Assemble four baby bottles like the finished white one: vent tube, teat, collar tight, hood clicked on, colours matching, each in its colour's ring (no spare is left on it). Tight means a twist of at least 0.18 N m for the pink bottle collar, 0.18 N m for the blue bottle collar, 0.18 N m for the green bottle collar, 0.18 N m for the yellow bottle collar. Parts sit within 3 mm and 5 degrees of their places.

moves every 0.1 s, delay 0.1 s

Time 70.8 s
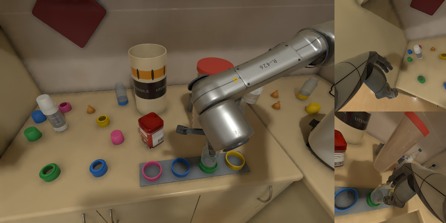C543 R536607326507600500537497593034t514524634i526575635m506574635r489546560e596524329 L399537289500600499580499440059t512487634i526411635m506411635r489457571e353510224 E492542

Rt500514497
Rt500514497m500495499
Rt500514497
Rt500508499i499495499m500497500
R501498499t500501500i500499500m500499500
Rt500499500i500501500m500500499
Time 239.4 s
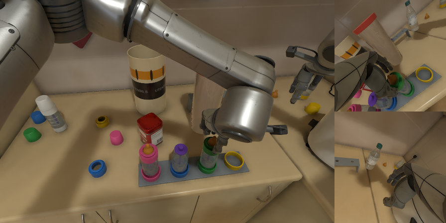C543 R605581359500600500560500580045t514520634i526581636m507582635r489544571e641516269 L534599326500600500503500400053t513484634i526414635m507414635r489457572e460506313 E492542

Li500505500m500504500
Lt501497500i500505500m500504500
Lt500497500i500505500m500504500
Lt501497500i500505500m500504500
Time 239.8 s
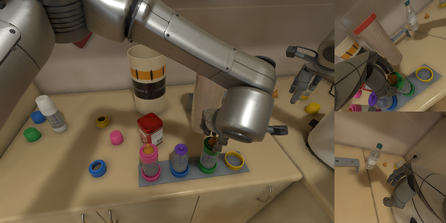C543 R605581359500600500560500580045t514520634i526581636m507582635r489544571e641516269 L534599326500600500503500400044t514480634i526421635m507419635r489457572e460506313 E492542

Lt501497500i500505500m500504500
Lt501497500i500505500m500504500
Lt501497500i500505500m500504500
Lt501497501i499500500m500504501
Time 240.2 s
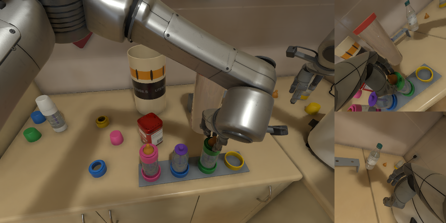C543 R605581359500600500560500580045t514520634i526581636m507582635r489544571e642516269 L534599326500600500503500400036t514477634i526426636m507424635r489457572e460506313 E492542

Lt500501501m500504501
Lt500502500m500505500
Lt501491498i500506499m500503498r500500499
Lt501489498m500502499r500500498
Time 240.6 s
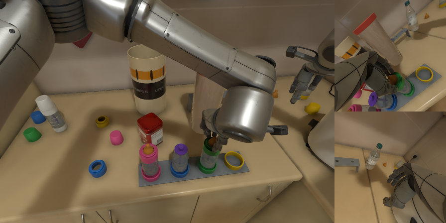C543 R605581359500600500560500580045t514520634i526581636m507582635r489544571e642516269 L534599326500600500503500400035t514478634i525426635m507428635r489457571e460506313 E492542

L499502499t501490498m500501499r500500497
L499506499t500493499m500503499r500500497
L499508498t500493499
L499510498t500493499r500499498
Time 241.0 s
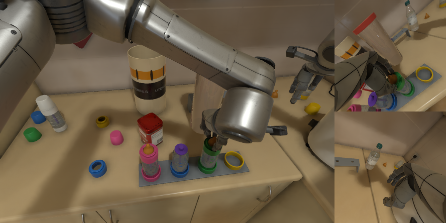C543 R605581360500600500560500580045t514520634i526581636m507582635r489544571e642516270 L534600326500600501503501400033t514476634i526427635m507426635r489456568e460507314 E492542

L500510499t501492499
Lt501492499
L499510498t501492499
Lt501492499r500500501
hold
L499512498499502501500
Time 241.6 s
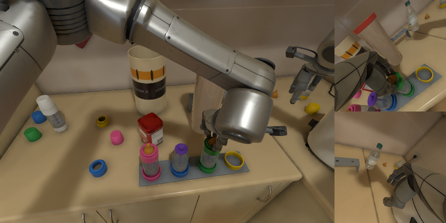C542 R605581360500600500560500580045t514520634i526581636m507582635r489544571e642516270 L534600327500600501503501400033t514476634i526427635m507427635r489456567e461507314 E492542

L499515498499505501500
L499516498499511500500
L499516498499517500500
L499516498499520501500
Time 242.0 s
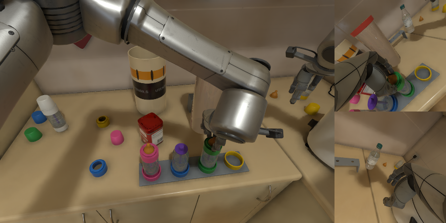C542 R605581360500600500560500580045t514520634i526581636m507582635r489544571e642516271 L535600327501600502489502401034t514477634i525427635m506427634r489456568e457507315 E492542

L499516498499523501500e484508506
L499516498498523501500e483509506
L499515497498522501500
L499515497498519501500
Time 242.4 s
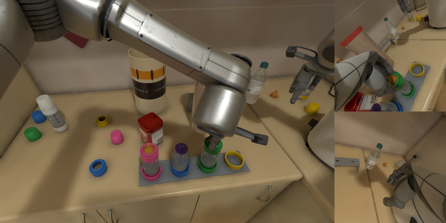C542 R606581360500600500560500580045t514520634i526581636m507582635r489544571e642516271 L535600327501600502458502409035t514478634i525426635m506427634r489456568e449506316 E492542

L498515497498515501500
L498515497498509501500
hold
hold
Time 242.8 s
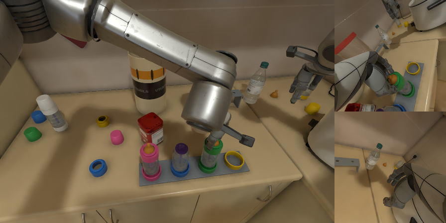C542 R606581360500600500560500580045t514520634i526581636m507582635r489544571e642516270 L535600327501600502447502415035t514478634i525426635m506427634r489456568e446507317 E492542

hold
hold
hold
hold
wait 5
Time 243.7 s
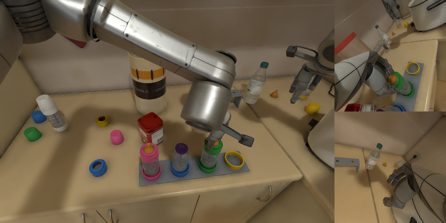C542 R606581360500600500560500580045t514520634i526581636m507582635r489544571e642516270 L535600327502600502447502416035t514478634i525427635m506427634r489456568e445507317 E492542

hold
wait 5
L498516497499504502500
L498517497499508502500
L498517497498513502500
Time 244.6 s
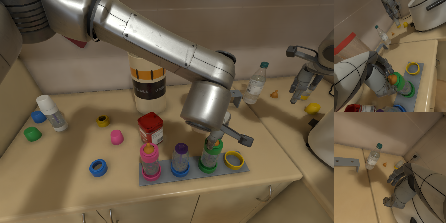C542 R606581360500600500560500580045t514520634i526581636m507582635r489544571e642516270 L535600327501600502444503417035t514478634i525426635m506427634r489456568e444507317 E492542

L498517497498518502500
L498518498498521502500
L497518497498523502500
L497517497498523502500
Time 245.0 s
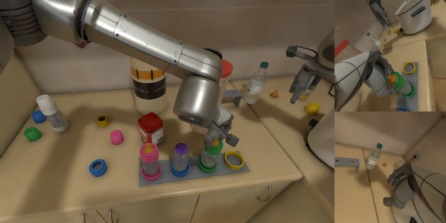C542 R606581360500600500560500580045t514520634i526581636m507582635r489544571e642516270 L535600327502600502424502435035t514478634i525426635m506427634r489456568e438510318 E492542

L498518497498522502500
L498517497499518502500
L497517497499513502500
L497517497499508503500
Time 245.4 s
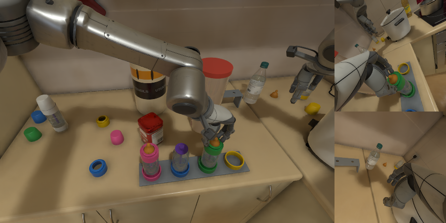C542 R606581360500600500560500580045t514520634i526581636m507582635r489544571e642516270 L536600327502600501409503458035t514478634i525426635m506428634r489456568e432515319 E492542

L497517497499504503500
hold
hold
hold
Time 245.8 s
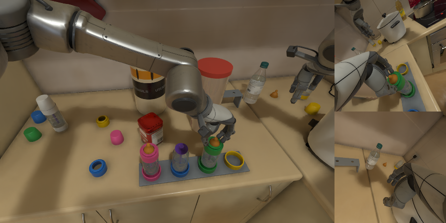C542 R606581360500600500560500580045t514520634i526581636m507582635r489544571e642516270 L536600327502600501408503462035t514478634i525426635m506427634r489456568e432516320 E492542

hold
hold
hold
hold
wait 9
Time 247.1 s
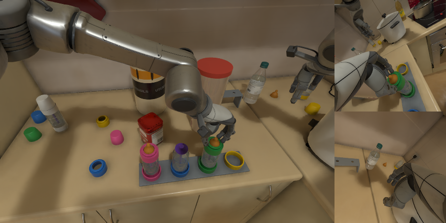C542 R606581360500600500560500580045t514520634i526581636m507582635r489544571e642516270 L536600327503600501408503462035t514478634i525426635m507427634r489456568e431516320 E492542

hold
R497495496500503500500t500498500i500502500m500502500 L497508497t500495500i500502500m500501500e505501501
R495490491500508500500 L497501497t500499500i500501500m500501500e503498500
R490485484500512500500 L498500497t500501500i500500499m500500499e503499500
R485481477500515499500 L498499497t500501500i500499500m500499500
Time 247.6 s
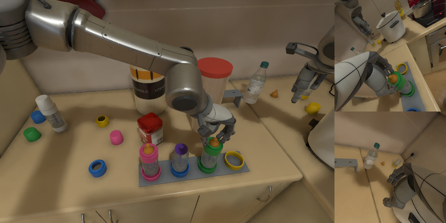C543 R603577356499600500569500573048t513519634i526583636m507584635r489544571e641515269 L535599326501600500407501462036t514479634i526425635m507427634r489456568e431514318 E492542

R482479471500518499500 Lt500501500m500498500
R481479468500519500500 L498496498t500502499i500498500
R484483471499517500500 L499490499t499505499i500495500m500494500
R487486476498514500500 L500483499t499508500i500490501m500488501r500501502
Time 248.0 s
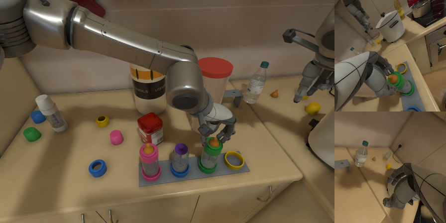C543 R597569344499600502585500552049t513518634i526583636m507584635r489544571e639511272 L535597326500600500407500463041t513481633i526423635m507424634r489456568e431513318 E492542

R490490482498511500500e494489507 L500477499500499500500t498510501i500488501m500486501r500501503
R493493487499508499500e494490506 L498473499500497500500t499507501i500490501m500489501
R495496491499505499500 L492470497500492500500t500502500
R497498494499503500500 L485468496500486500500i500498500r500500501
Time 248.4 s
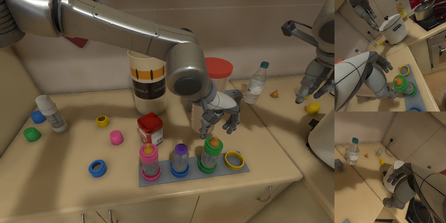C543 R594566338500600500591500541049t513518634i526583636m507584635r489544571e637508273 L533586325500600500410500457064t512490634i526410636m507410635r489457571e429506315 E492542

R498499496 L474468495500479500500
L464470494500473500500e485454469
L458473494500472500500e483458466
L455476495500472501500e480466467
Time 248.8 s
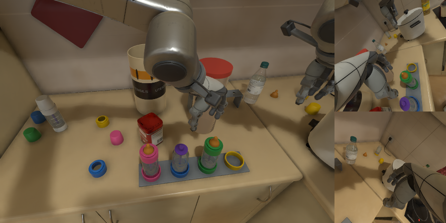C543 R593566337500600500592500540049t513518634i526583636m507584635r489544571e637508274 L519573324501600500432501427063t512489634i526409636m507409635r489457571e421487302 E492542

L452480496500472501500e479474469
L451482496500473501500e478478471
R499499499 L450484496499473501500e478482472
L450484496499473501500e478485472
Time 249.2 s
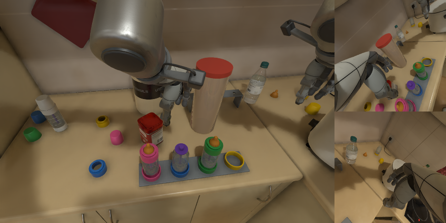C543 R594566338500600500592500540049t513518634i526583636m507584635r489544571e637508274 L499565322502600500467501406063t512489634i526409636m507409635r489457571e411477287 E492542

L449485497500474502500e479489473
L449487497500474502500e479492474
L449488497499474502500e479494476
L449488497499474501500e479496477
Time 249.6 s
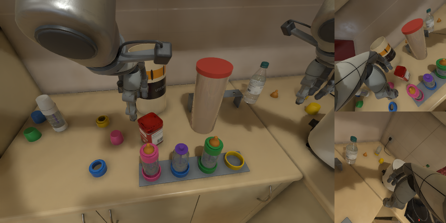C543 R594566338500600500592500540049t513518634i526583636m507584635r489544571e637508274 L477558322501600500506500400063t512489634i526409636m507409635r489457571e400473275 E492542

L448489497500474501500e480498478
L448490497499474502500e481501479
L448491497499474502500e482502481
L450492497499474501500e484503484
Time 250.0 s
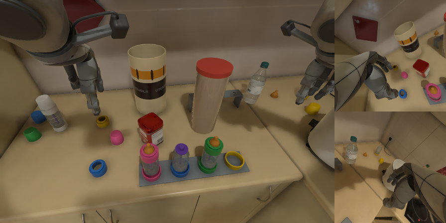C543 R594566338500600500592500540049t513518634i526583636m507584635r489544571e638508274 L454554321501600500544500410063t512489634i526409636m507409635r489457571e390473264 E492542

L455493497500475501500e487503487
L462495497500478502500e492503491
L472497498499483502500e496502496
L482498498499488501500
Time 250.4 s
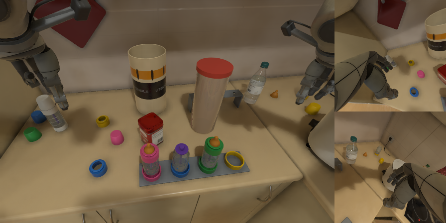C543 R594566338500600500592500540049t513518634i526583636m507584635r489544571e638508274 L438551320501600500571500429063t512489634i526409636m507409635r489457571e385475259 E492542

L489499499500492501500
L493500499500494501500
hold
hold
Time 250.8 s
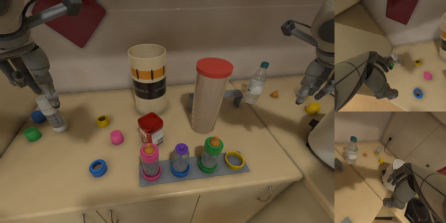C543 R594566338500600500592500540049t513518634i526583636m507584635r489544571e638508274 L435551320500600500577500436063t512489634i526409636m507409635r489457571e385475259 E492542

hold
B500500498
B500500491
B499500481
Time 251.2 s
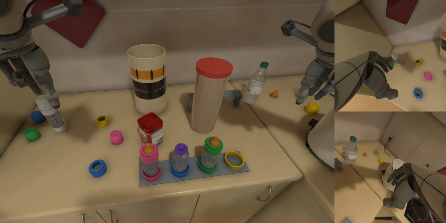C543 R594566338500600500592500540049t513518634i526583636m507584635r489544571e638508274 L435551320500600500577500436063t512489634i526409636m507409635r489457571e385475259 E492542

B498499470
B498499461
B498499452
B497499444
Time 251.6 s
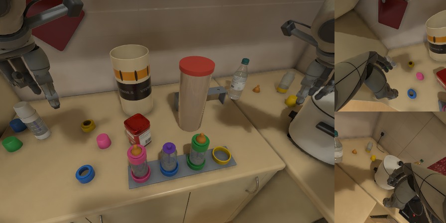C543 R594566338500600500592500540049t513518634i526583636m507584635r489544571e638508274 L435551320500600500577500436063t512489634i526409636m507409635r489457571e385475259 E492542

B496498438
B496498432
B496499427
B496499423
